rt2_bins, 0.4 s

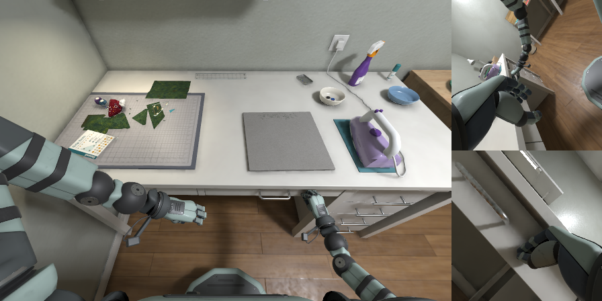R 461 -327 18, 75 12 -65, 64 11 76, 0, tips 13 34 104, 18 42 105, 4 39 104, -10 41 102. L 303 102 189, 8 -9 -99, 1 100 -9, 36, tips 12 -15 104, 18 -64 105, 3 -64 105, -11 -64 102. Base. Head 0 52. Camera 127 -1 752, 61 0 -79, 0 -100 0

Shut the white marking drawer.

0 108 127 130 128 128 129 255 128 128 128 128 128 128 128 128 128 128 128 128 128 128 128 128 128 128 117 128 130 128 128 125 128 128 125 128 128 125 128 128 128 128 128 128
